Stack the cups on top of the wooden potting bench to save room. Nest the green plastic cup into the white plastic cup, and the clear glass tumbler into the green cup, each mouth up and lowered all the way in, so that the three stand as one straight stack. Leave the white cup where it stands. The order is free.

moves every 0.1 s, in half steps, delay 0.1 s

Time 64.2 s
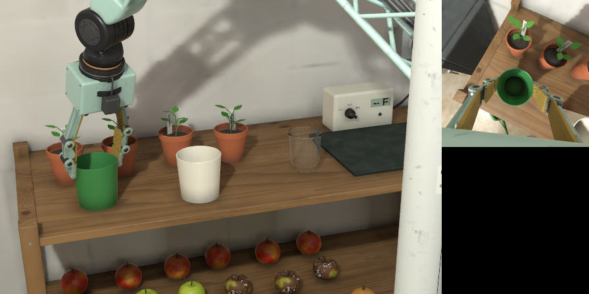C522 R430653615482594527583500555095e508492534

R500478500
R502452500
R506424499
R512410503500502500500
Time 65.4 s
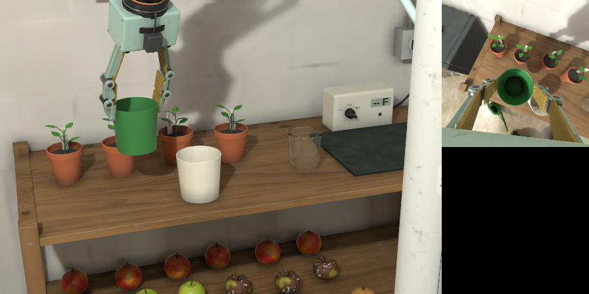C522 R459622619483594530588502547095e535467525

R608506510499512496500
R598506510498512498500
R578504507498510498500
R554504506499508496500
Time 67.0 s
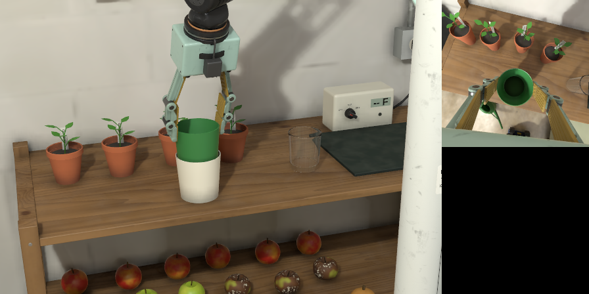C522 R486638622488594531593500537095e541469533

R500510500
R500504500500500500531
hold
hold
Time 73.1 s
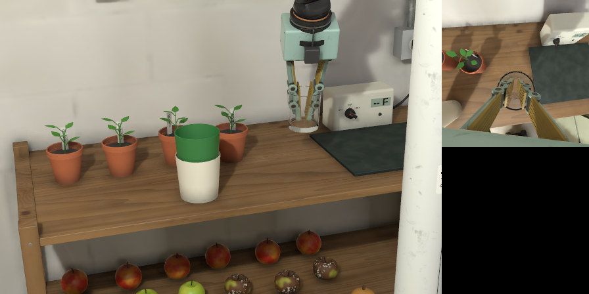C522 R546636658499595532600500504021e571471550

R435432463500490500500
R418454455500488500500
R411474451500486500500
R407490448500486500500
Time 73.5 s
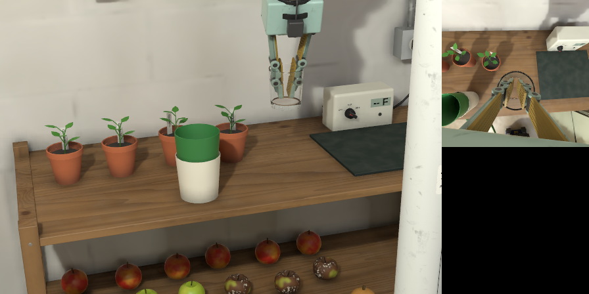C522 R534624651497595532599500511021e567465541

R406496446498486502500
R406502446498484502500
R406504446498484502500
R406504444498484502500
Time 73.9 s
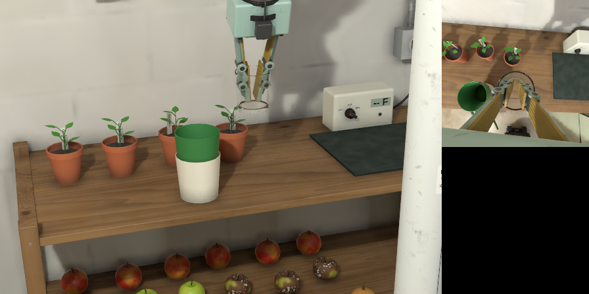C522 R512623638494595531597499523021e556463533

R406502446498486502500
R411502449500486502500
R420502453499486504500
R438502464497488503500
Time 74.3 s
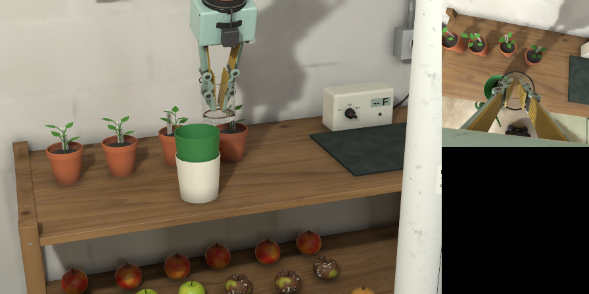C522 R493624627491595531595498532021e547463528

R456500476498492502500
R476500488
hold
hold
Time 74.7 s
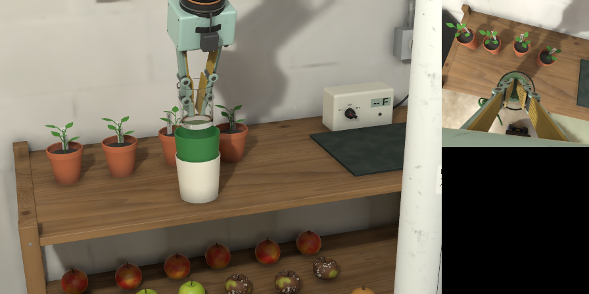C522 R485624623490595530593498536021e544464527

hold
hold
hold
hold
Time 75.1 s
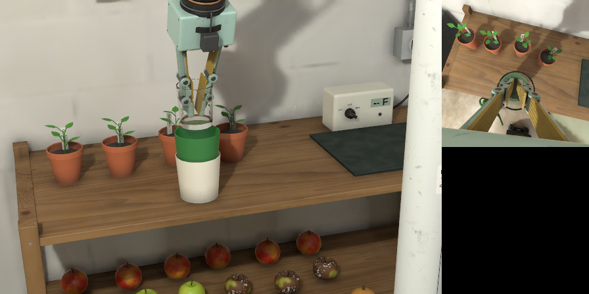C522 R485624623489595529593499536021e545464527

hold
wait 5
R500520500
R500544498
R500564500
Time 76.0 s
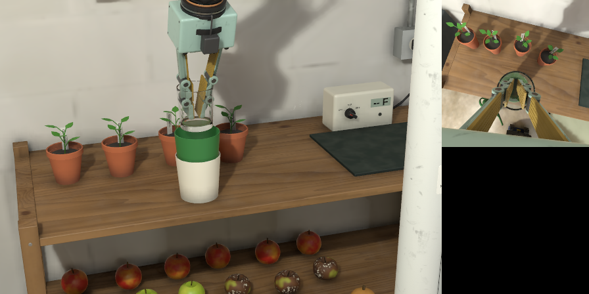C522 R485629623489595529593499536021e543466529

R500566498
R500566498
R500568498
R500560498
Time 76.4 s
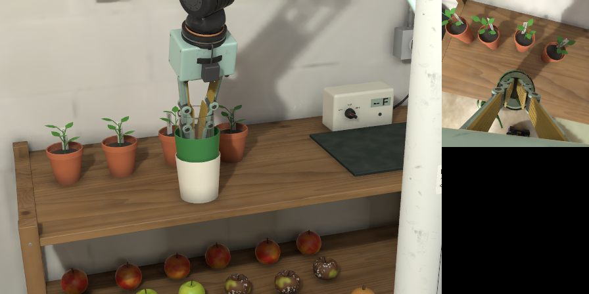C522 R485643623489595529593499536021e539473536

R500550500
R500536500
R500524498
R500510498
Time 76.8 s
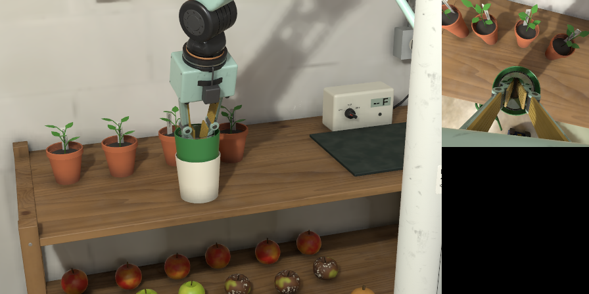C522 R485652623489595529593499536021e536477540

hold
hold
hold
hold
hold
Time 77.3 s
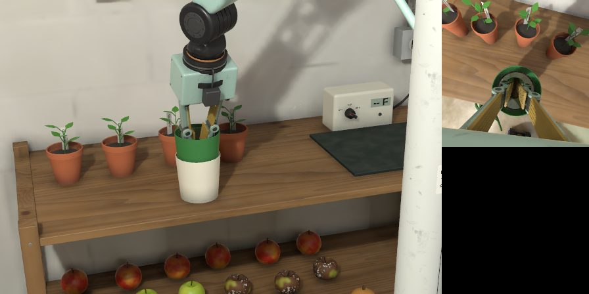C522 R485652623489595529593500536021e536477540

R500500500500500500490
R500500500500500500490
R500500500500500500490
R500500500500500500494
R500500500500500500487
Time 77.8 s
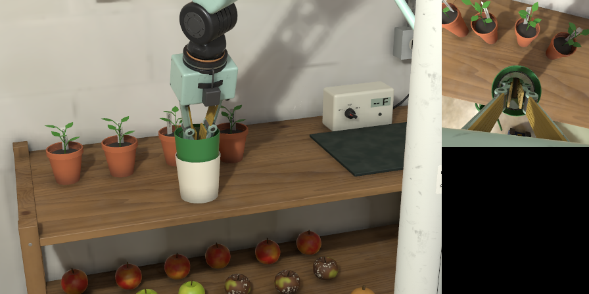C522 R485652623489595529593500536013e536477540

hold
hold
hold
R500496500
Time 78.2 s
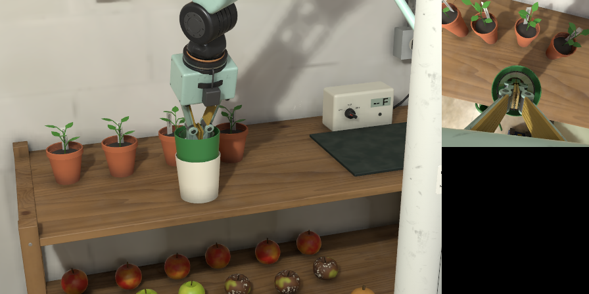C522 R485652623489595529593500536000e536477540

R500478500
R500458500
R501442496
R503438495
